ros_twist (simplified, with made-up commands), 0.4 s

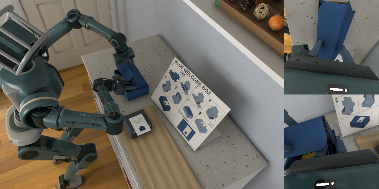R 525 -86 113, 92 0 -39, -1 -100 -3, 32. L 529 2 177, 17 1 -99, 99 1 17, 60. Base. Camera 211 -922 1093, 26 59 -77, 91 -41 0

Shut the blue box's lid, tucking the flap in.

right_twist: {linear: {x: 0.000, y: 0.000, z: 0.000}, angular: {x: 0.00, y: 0.00, z: 0.00}}
right_gripper: {position: 0.050}
left_twist: {linear: {x: 0.000, y: 0.000, z: 0.000}, angular: {x: 0.00, y: 0.00, z: 0.00}}
left_gripper: {position: 0.060}
cmd_vel: {linear: {x: 0.000, y: 0.000}, angular: {z: 0.000}}
